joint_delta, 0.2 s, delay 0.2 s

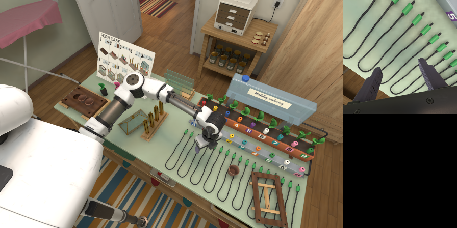R joints 12 103 91 97 -104 -88 28, 494 -457 125, -1 1 -100, 70 -72 -1, 68. Torso joints 614. Base. Camera 118 -395 916, 54 15 -83, 29 -96 1

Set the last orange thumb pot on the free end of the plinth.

R662464538310528505571500 B500500500
